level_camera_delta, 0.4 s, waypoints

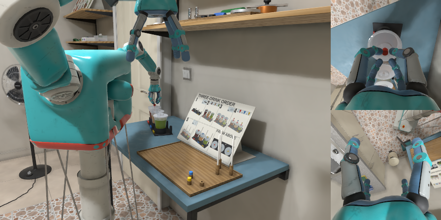R -19 22 531, 0 100 0, 62 0 78, 126, tips 0 -73 123, 72 0 123, 0 72 123, -72 0 123. L -71 394 1711, 1 100 1, 50 -1 87, 25, tips 0 19 123, 18 0 122, 0 -19 122, -18 0 122. Base. Camera 549, 0 25 97, 100 0 0

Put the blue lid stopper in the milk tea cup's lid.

R500500500r500500500 L563479365499509501504t500503500i502500501m500498501r498500501 B500500500
